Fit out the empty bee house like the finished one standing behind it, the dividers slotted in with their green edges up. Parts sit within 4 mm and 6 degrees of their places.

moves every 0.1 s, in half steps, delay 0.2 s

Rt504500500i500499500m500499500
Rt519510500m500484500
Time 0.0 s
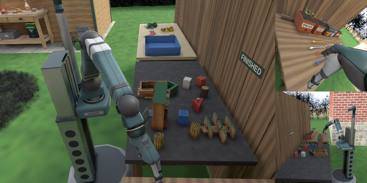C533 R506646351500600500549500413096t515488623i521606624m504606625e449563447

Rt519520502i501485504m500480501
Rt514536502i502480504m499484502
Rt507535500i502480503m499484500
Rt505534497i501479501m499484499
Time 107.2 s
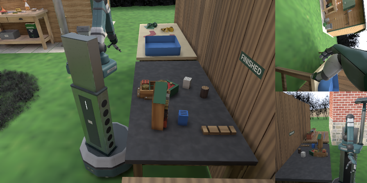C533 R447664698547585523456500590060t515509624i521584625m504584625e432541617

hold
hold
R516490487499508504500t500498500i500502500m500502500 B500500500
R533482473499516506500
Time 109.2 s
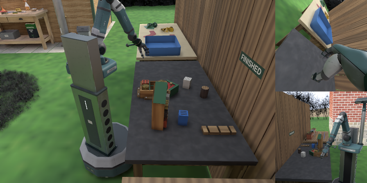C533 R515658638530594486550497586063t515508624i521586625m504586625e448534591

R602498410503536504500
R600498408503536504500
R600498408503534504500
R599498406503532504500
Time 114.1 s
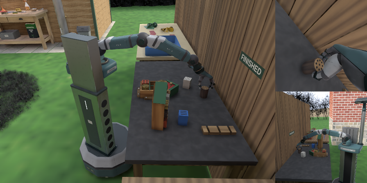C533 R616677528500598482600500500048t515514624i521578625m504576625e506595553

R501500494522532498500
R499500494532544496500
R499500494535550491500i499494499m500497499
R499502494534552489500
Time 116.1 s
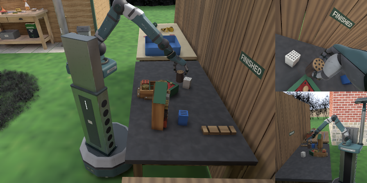C533 R565648540510598515588499452047t515514624i521577625m504576625e468541561

R382498532497494505500
R384506532497494505500
R398512529
R417516523498496502500
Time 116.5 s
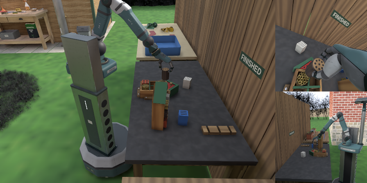C533 R543648546508599514589499454047t515514624i521577625m504576625e454534565

R444520517498496502500
R466524511
R483522506
R494516501t499509500
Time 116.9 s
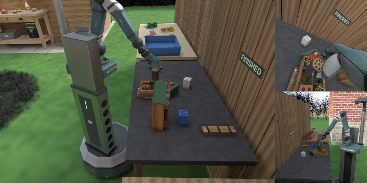C533 R527651551507599513590499456047t515514624i521577625m504576625e443531568

R498510500
R500504500
hold
hold
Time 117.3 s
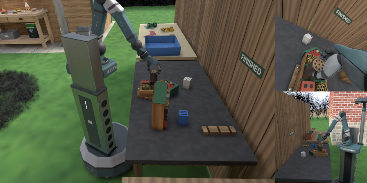C533 R526654551506599513590500456047t514514625i521577625m504576625e445531567

hold
R502504500503502504500t501509499
R502510500503502505500
R502518500503502504500
R502522500
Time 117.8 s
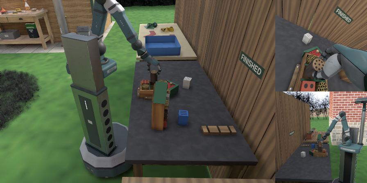C533 R526655551505599514590502455047t514514625i521577625m504576625e446532567

R500524500
R500526500
R500532500
R500538502
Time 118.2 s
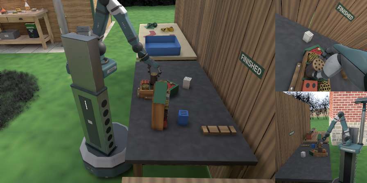C533 R526660551504599515589503455047t514514625i521577625m504576625e450533566

R500546502
R498548500
R500538500
R500524500
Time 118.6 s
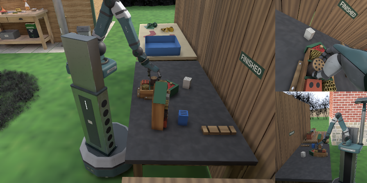C533 R526669552504599515589503455047t514514625i521577625m504576625e459536564

hold
hold
Rt502509499
hold
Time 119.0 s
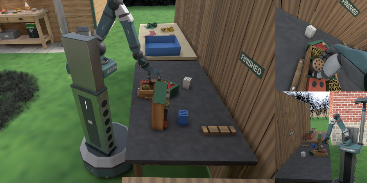C533 R526673552504599515589503455047t514514625i521577625m504576625e465539562

R500500500t501506499i499496500m500498500
Rt500502500i500499500m500499500
Rt499499500i500501500m500501500
Rt499497500i500503500m500503500
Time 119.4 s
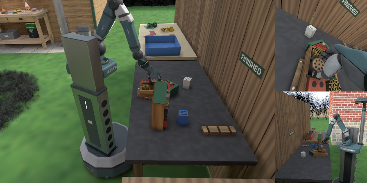C533 R526673551504599515589503455047t515514625i521578625m504576625e465539562

Rt499495500i500505500m500506500
Rt500496500i500506500m500506500
Ri500506500
Ri501507500
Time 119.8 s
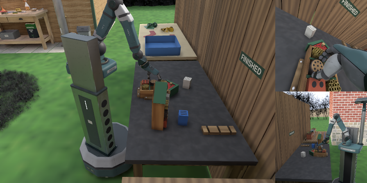C533 R526673551504599515589503455053t515512625i521579625m504580625e465539562

Rt500496499i501507500
Ri501507500
R500498500i501508500
R500484502t499496500
R504468497498498500500t499496500i501508500
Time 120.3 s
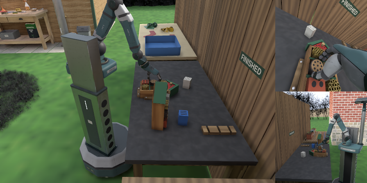C533 R526673551504599515589503455055t516512624i521581625m504583625e464539562

R518448480493492504500t499499500i501502500
R536440456487486509500t500502500i500497500
R557454429486486511500i500495500
R571474410486490511500i499496500
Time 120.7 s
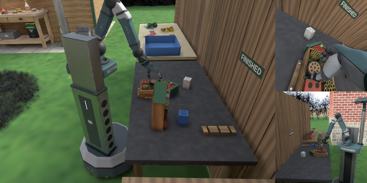C533 R527667550503599512590503457063t515508624i522589625m504583625e459536563

R577488399486492509500
R575494395487492509500
R568496392487492509500
R563498387487492509500
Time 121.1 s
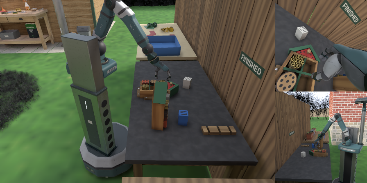C533 R541660532494600502593506464058t515510624i521584625m504583625e462539558

R556498383487490509500
R547496380488490511500
R536496376488488511500
R530498376488488511500
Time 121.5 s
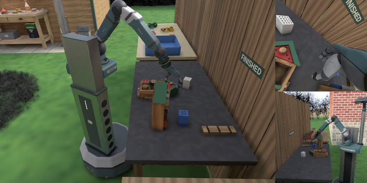C533 R554659509487599493595511469058t515510624i521584625m504583625e472547548

R524500375488488511500
R520504376488488511500
R517514384490488510500
R514524399491488508500
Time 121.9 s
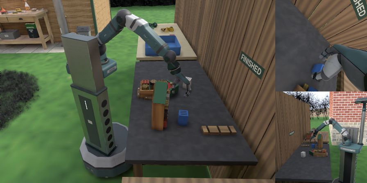C533 R561659479478596483596518477058t515510624i521584625m504583625e481562534

R509530433493492506500
R503528467
R500516490
hold
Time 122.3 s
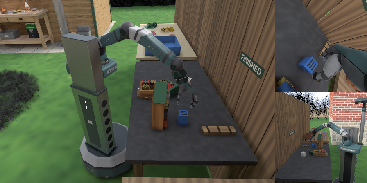C533 R563663462474594477596523483058t515510624i521584625m504583625e484574526

hold
hold
R500516500498498500500t500497500i500504500m500504500
R500536502498496500500
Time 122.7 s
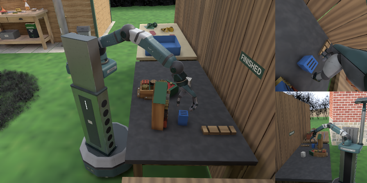C533 R563665460474594476596522483058t515510624i521584625m504583625e485575525

R500554502i500503500
R500558500
R498546500
R500524500
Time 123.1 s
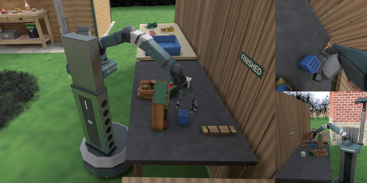C533 R563672461474593475596522484064t515508624i521587625m504587625e486578525

R500510500
hold
hold
hold
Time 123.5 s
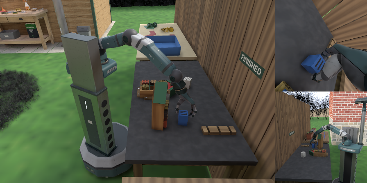C533 R563679460474593475596522484065t515507624i521587625m504587625e487582524

Rt500506500i500495500m500495500
hold
Rt500506500i500495500m500495500
Rt500505500i500495500m500495500
Ri500495500m500495500
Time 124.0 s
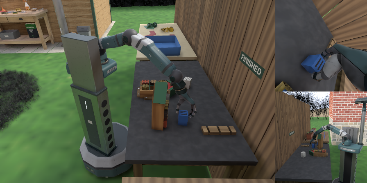C533 R563679460474593475596522484056t515512624i521583625m504583625e487582524

Rt500499500i501500500m500495500
Rt500502500i500499500m500500499
Rt500507500i500497500m500500499
Rt500512499i500494499m500499499
Ri500493499m500497500
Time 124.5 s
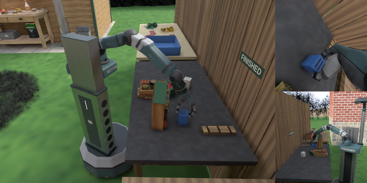C533 R563679460474593475596522484053t515512624i521581625m504579625e487582524

R500500500504508499500t501511499i500492499m500496500
R501502496512522498500m500495500
R500502492520538496500
R500502492525552493500
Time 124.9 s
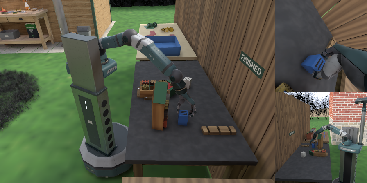C533 R563678460474594478596522481050t515514624i521580625m504579625e487582523

R498502492523552491500
R497502495517540492500
R496490501509524496500
R497470507
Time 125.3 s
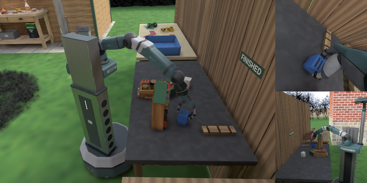C533 R563679460476597502586522453050t515514624i521579625m504579625e487586521

R495446526500496500500
R490428559498488500500
R484428591496482501500
R480446612496478503500
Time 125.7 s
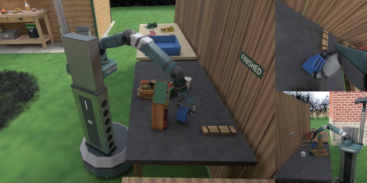C533 R563671463477597505584522450050t515514624i521579625m504579626e486581523

R476466621498478502500
R470476624498476502500
R462478624496476503500
R451478620496476503500
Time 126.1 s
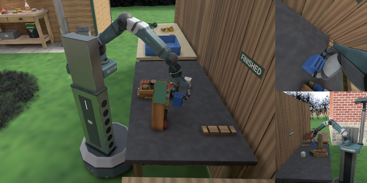C533 R558661486476597499590522462050t515514624i521579625m504579626e480561535

R442480616498478502500
R432480610498478502500
R423480605496478503500
R418482600496478503500
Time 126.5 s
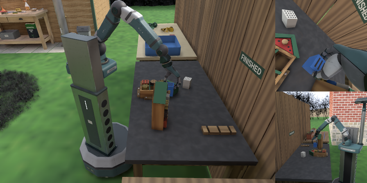C533 R545656513476597491595522479050t515514624i521579625m504579626e468544551

R424490589498482502500
R437498572498484502500
R454508554498488502500
R472518534500492502500
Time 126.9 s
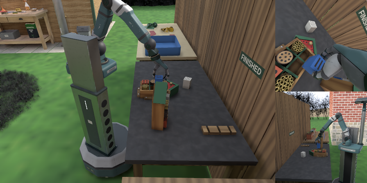C533 R530654531477596486597522492050t515514624i521579625m504579626e455535561

R486520519500496502500
R496516509
R501508504
R500504502
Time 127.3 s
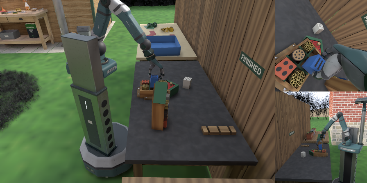C533 R525657536477596485597523496050t515514624i521579625m504579626e453534562

hold
hold
hold
R500504502499500496500
R500510502498500492500
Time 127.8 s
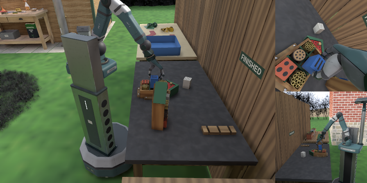C533 R526658536477596485597523496050t515514624i521579625m504579626e454535562

R498518502
R500524500500500498500
R500530498
R500536498
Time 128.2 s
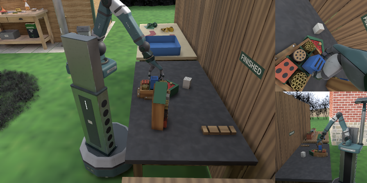C533 R525661536480597484598520495050t515514624i521579625m504579626e455535562

R500544500
R500548500
R500540500
R500526500
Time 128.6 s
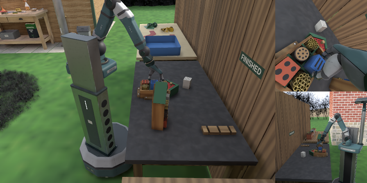C533 R526670536480597484598520495050t515514624i521579625m504579626e463539559

R498512500500500498500
hold
hold
R500498500
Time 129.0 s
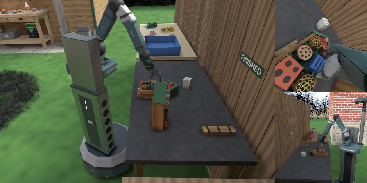C533 R526674536480597484598519495050t515514624i521579625m504579626e466541558

Rt500508499i499495500m500497499
Rt500503500i500498500m500499500
Rt500499500i500501500m500501500
Rt500497500i500503500m500503500
Rt500495500i500505500m500505500
Rt500494500i500505500m500505500
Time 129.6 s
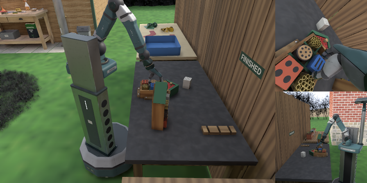C533 R526674536481597484598519495051t515513624i521580625m504580626e466541558

Rt500494500i500503500
Rt500493500
hold
Rt500493500
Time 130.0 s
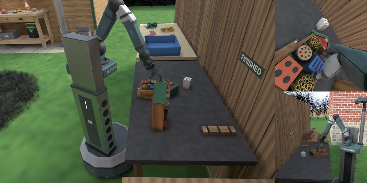C533 R526674536481597484598519495058t515512624i521585625m504585626e466541558

R498498500t500492500
R498486500
R500468502502502500500t500492499
R522448510505510495500t500500499
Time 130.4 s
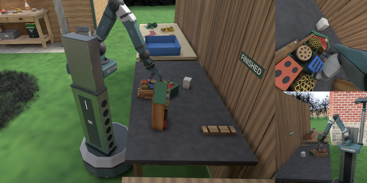C533 R526674536481597484598519495060t515511625i521585625m504586626e466541558

R549440519512520487500t500503500
R581450528515526485500t500504501
R601468537519526482500
R615482542519524482500t500502500
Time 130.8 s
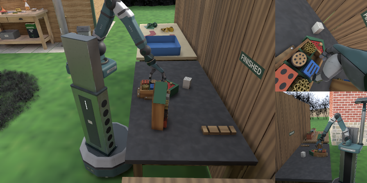C533 R531664538484598489598515489065t515505624i521585625m504586626e461538561

R615488544521524481500
R615490546521522483500
R614492546521522483500
R614498546521522483500
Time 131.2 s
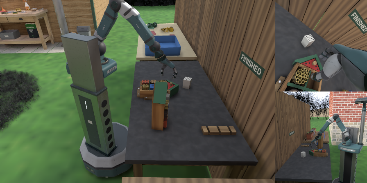C533 R554659546495600505596506472062t515508625i521585625m504586626e468541562

R613504544523522483500
R606512540522522485500
R591520535520518486500
R560526525514512489500
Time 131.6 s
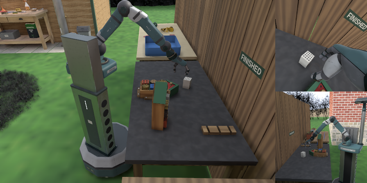C533 R581659557510597522590501456062t515509624i521585625m504586626e484552565

R531526514507506494500
R511516504
hold
hold
